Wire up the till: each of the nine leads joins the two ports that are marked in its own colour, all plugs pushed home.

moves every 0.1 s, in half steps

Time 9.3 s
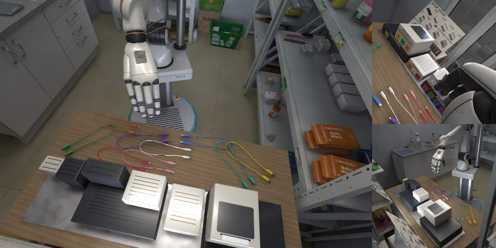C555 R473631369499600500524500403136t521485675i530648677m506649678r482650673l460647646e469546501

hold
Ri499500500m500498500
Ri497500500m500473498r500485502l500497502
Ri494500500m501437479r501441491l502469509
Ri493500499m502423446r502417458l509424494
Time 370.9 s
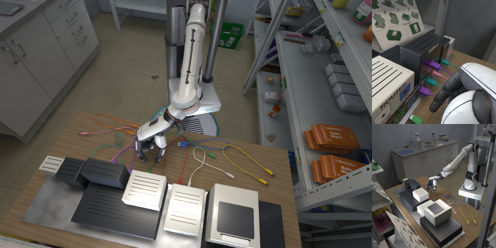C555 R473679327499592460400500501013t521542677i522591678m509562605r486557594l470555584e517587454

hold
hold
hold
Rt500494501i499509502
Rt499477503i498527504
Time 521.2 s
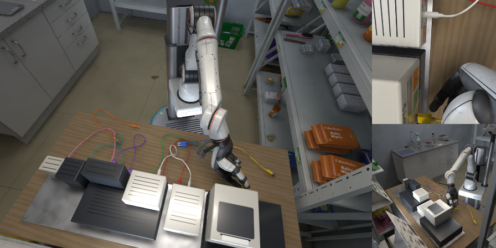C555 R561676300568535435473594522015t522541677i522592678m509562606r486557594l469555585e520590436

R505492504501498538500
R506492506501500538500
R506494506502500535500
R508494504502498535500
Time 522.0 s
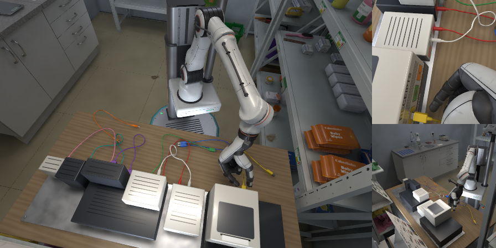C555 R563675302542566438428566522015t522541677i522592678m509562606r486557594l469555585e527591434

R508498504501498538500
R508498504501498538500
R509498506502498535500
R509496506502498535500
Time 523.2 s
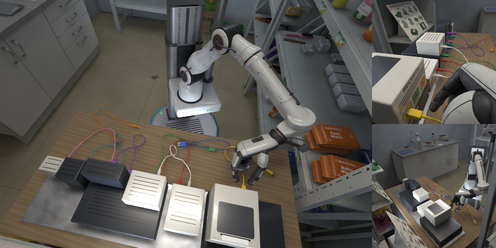C555 R565675305490580441402501518015t522541677i522592678m509562606r486557594l469555585e545600422

hold
hold
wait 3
R496500501
hold
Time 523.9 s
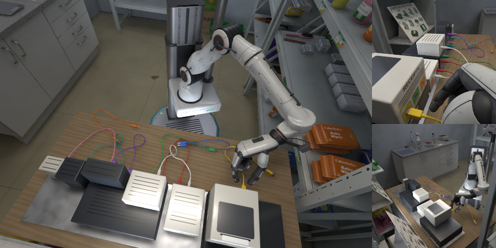C555 R565675305489580441402500518015t522541677i522592678m509562606r486557594l469555585e546600422

hold
hold
R496496491
R494494477
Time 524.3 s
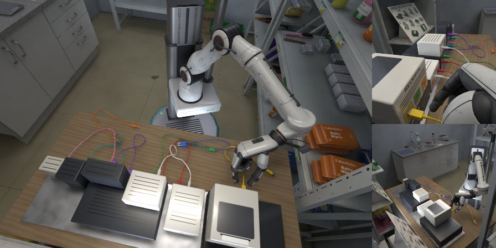C555 R565675303489580441402500518015t522541677i522592678m509562606r486557594l469555585e546600421

R496494472500502500500
R495492474500502500500
R496494486
R497496495
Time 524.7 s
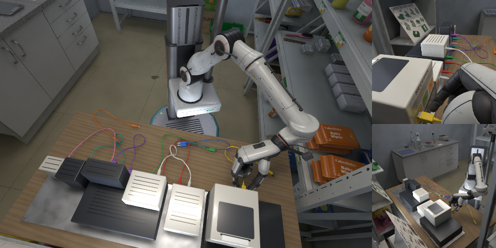C555 R564674299489580441402500519015t522541677i522592678m509562606r486557594l469555585e547603418

hold
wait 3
R499496503
hold
hold
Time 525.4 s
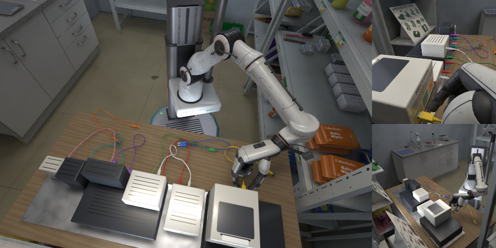C555 R564674299489580441402500518015t522541677i522592678m509562606r486557594l469555585e547603418

hold
Rt500506500i500496500
hold
Rt500506500i500495500
Rt500505500i500495500
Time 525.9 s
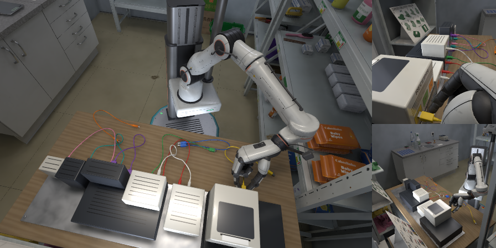C555 R564674299489580441402500518006t522547677i522587678m509562606r486557594l469555585e547603418

Rt499504500i500495500
Rt499504500i500495500
Rt500505500i500499500
Rt501504499i501496499m500500499l501500499
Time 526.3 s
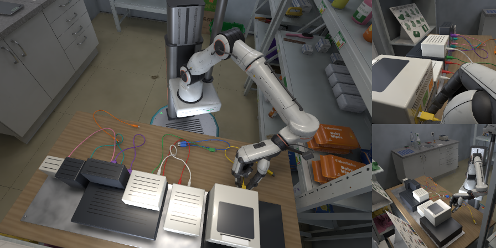C555 R564674299489580441402500518002t521550677i522585679m509562606r486557594l469555585e547603418

Rt501509497i502490497m500500496r500501496l501501497
Rt502514494i503483494m500499495r500500496l501501496
Rt501515495m500500495r500500496l501501496
Rt501516495i502483494m500500495r500500496l501501496
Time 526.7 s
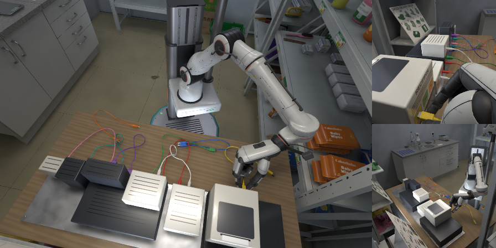C555 R564674299489580441402500518000t522551676i523583678m509562600r486557589l470556580e547603418

Rm500500495r500500496
Rm500500496r500501496l500501497
Rm500500496r500501496l500501497
R499498503m500500496r500501496l500501497
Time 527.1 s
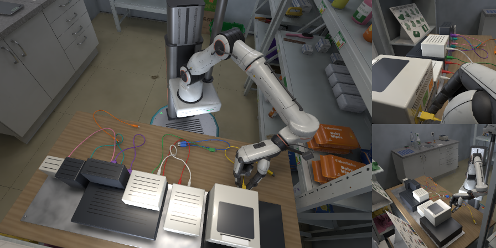C555 R564674299489580441402500518000t522551676i522583678m509562595r486558584l470558576e547603418

R500498507m500500496r500501496l500501497
R501498512m500501496l500501497
R499498513r499501497
R501498512m500501498r499502498
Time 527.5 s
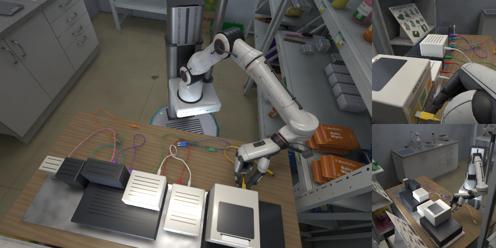C555 R565674300489580441402500518000t521551676i522583678m509563590r486559580l469559573e547602419

R499496506
hold
hold
hold
R502500525t502518494i503482494m500501499r500501499
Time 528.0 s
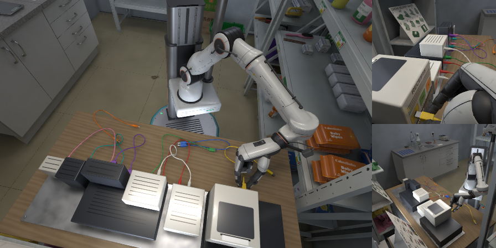C555 R565674301489580441402500518001t521551676i522583678m510563590r486560580l469559572e547602419

R510502547t502520494i503481494
R532514551502500499500i503480493
R554532541503502501500
R568548522504504502500
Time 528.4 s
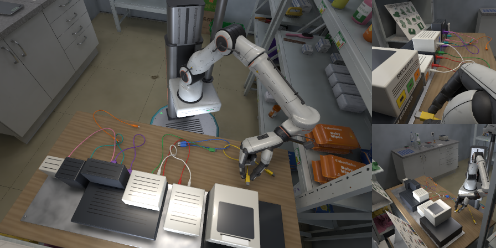C555 R571677310489580441402500519001t521552677i522583678m510564589r486561579l469559572e549601422

R574554506506504501500
R574554492
R567550484504502499500
R544534476
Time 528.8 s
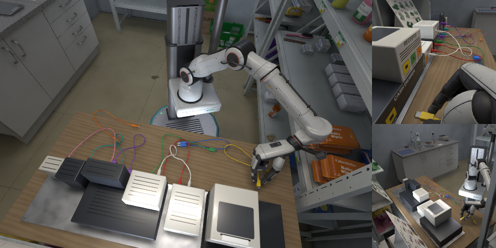C555 R589690309485582445402497522001t521552677i522583678m510564589r486561579l469559572e561612414

R516516470
R501502480
hold
hold
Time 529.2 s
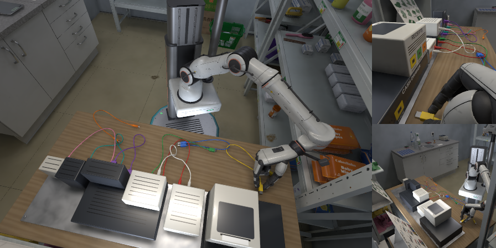C555 R590692305486582445402498522001t521552677i522583678m510564589r486561579l469559572e564617411

hold
hold
R494496484
R491494468
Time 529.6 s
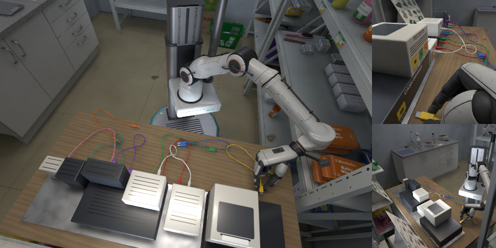C555 R589691303486582445402498521001t521552677i522583678m510564589r486561579l469559572e564617411

R489496459501500502500
R493496464
R494498477498500501500
hold
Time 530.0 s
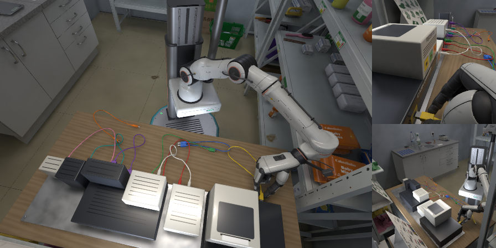C555 R588691296485582445402497522001t521552677i522583678m510564589r486561579l469559572e564623406

hold
hold
hold
Rt503519493
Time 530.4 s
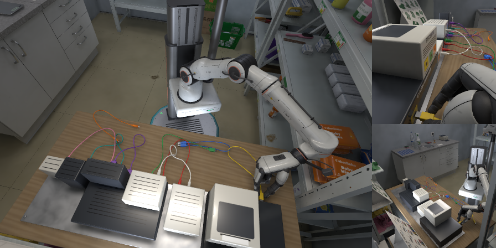C555 R588691296485582445402497522001t521552677i522583678m510564589r486561579l469559572e564622406

hold
hold
hold
hold
R500496500500502500500
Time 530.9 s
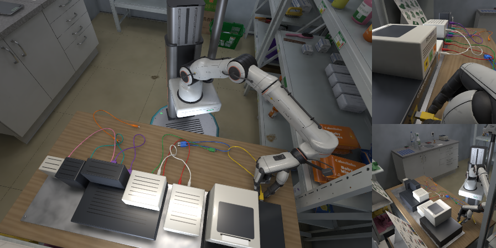C555 R588691296485582445402497522001t521552676i522583678m510564589r486561579l469559572e564622406

R503496501501504502500
R501498497501502502500
R497500495
R494498494
